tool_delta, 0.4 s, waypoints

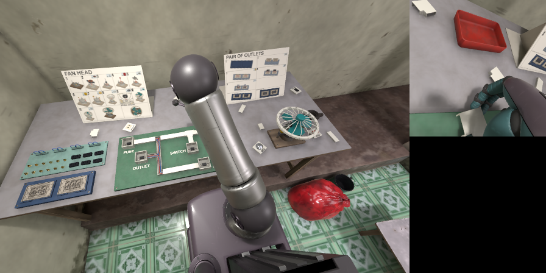R -36 720 573, -6 99 -13, 34 15 93, 36, tips 15 20 124, 24 71 126, 6 72 125, -10 42 56, -22 42 51. Base. Camera 1608, 0 84 55, 100 0 0

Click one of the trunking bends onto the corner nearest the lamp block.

R398525502507504526485t501513498i499492498m500495498r501500500l501499501 B501500500
